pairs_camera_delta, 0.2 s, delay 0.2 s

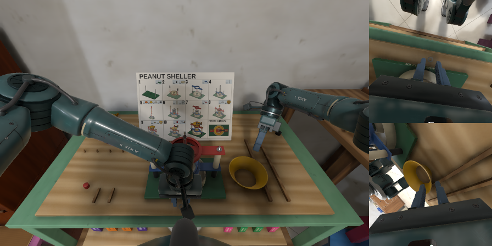R 271 90 596, -28 94 18, 43 -4 90, 25. L -11 244 490, 0 77 64, -100 -1 1, 25. Base. Head 0 40. Camera 549, 0 -77 -64

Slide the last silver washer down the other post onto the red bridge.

R: rotation rx=+0.0 ry=+0.1 rz=+0.0 | L: position x=+0 y=+17 z=+15 rotation rx=+0.1 ry=+0.0 rz=-0.1 | base forward=+0 left=+0 turn_left=+0.0 | head pan=+0.1 tilt=+0.1
